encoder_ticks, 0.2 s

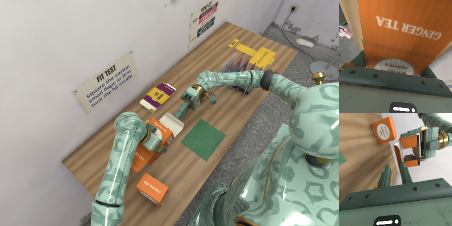R joints 57 44 -58 103 -70 54 -168, 469 -37 169, -1 97 -25, 2 25 97, 24. L joints 84 39 -66 106 127 -108 9, 470 113 178, -2 -34 -94, 100 -1 -1, 103. Torso joints 317. Base. Camera 218 313 847, 36 -42 -83, -77 -64 0
2698,2544,1388,3219,1252,2664,142,24,3001,2495,1291,3254,3498,816,2151,103,317,0,0,2048

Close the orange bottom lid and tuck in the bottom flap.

2698,2524,1385,3218,1246,2644,156,24,3001,2495,1292,3254,3498,817,2150,99,317,0,0,2048
